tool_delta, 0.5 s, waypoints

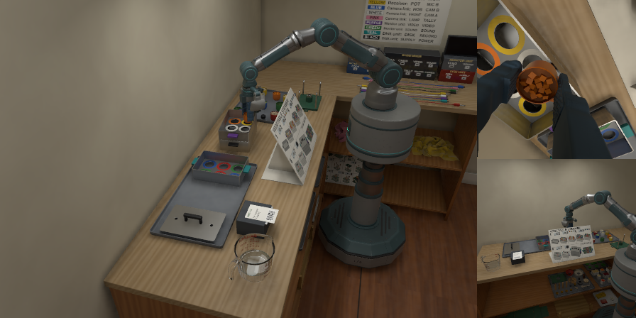R 25 964 1711, 1 100 1, 38 0 -92, 46. Base. Camera 1116, -2 58 82, 100 3 0

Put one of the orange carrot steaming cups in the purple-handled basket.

R448548500500499479494
